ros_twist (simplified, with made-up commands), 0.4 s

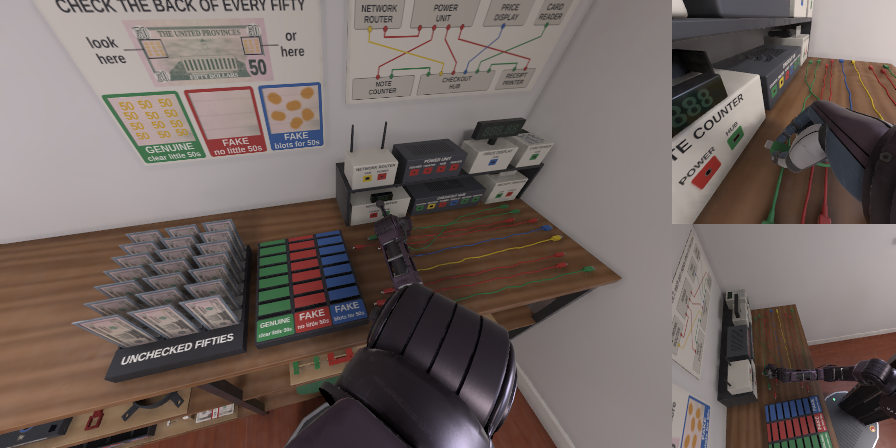R 286 -653 44, 50 -41 -77, -64 -77 0, 5, tips 10 26 104, 14 50 105, 6 38 52, -9 37 47, -18 35 42. Base. Head -52 45. Camera 99 -67 623, 44 -56 -71, -79 -61 0

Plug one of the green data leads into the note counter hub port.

twist: {linear: {x: -0.029, y: -0.003, z: -0.067}, angular: {x: 0.00, y: 0.00, z: 0.00}}
gripper: {position: 0.000}
thumb: {thumb_x: 0.001, thumb_y: 0.001, thumb_z: 0.002}
index: {index_x: -0.001, index_y: -0.002, index_z: -0.002}
middle: {middle_x: 0.000, middle_y: 0.000, middle_z: 0.000}
ring: {ring_x: 0.000, ring_y: 0.000, ring_z: 0.000}
little: {little_x: 0.000, little_y: 0.000, little_z: 0.000}
cmd_vel: {linear: {x: 0.000, y: 0.000}, angular: {z: 0.000}}
head: {pan: 0.00, tilt: 0.00}
